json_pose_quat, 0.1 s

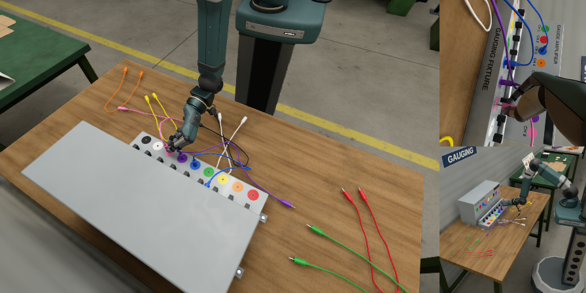R 644 -142 898, 52 -64 -57, 83 53 17, 1, tips 14 34 124, 16 56 126, 7 44 66. Camera 929 135 1447, -51 -20 -83, -35 94 -1
{"arm": {"position": [0.644, -0.142, 0.898], "rotation": [0.440, 0.459, 0.756, -0.154], "gripper": 0.001, "thumb": [0.014, 0.034, 0.124], "index": [0.016, 0.056, 0.126], "middle": [0.007, 0.044, 0.066]}}

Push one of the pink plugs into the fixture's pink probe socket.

{"arm": {"position": [0.643, -0.142, 0.896], "rotation": [0.438, 0.459, 0.757, -0.155], "gripper": 0.000, "thumb": [0.015, 0.041, 0.123], "index": [0.017, 0.049, 0.124]}}
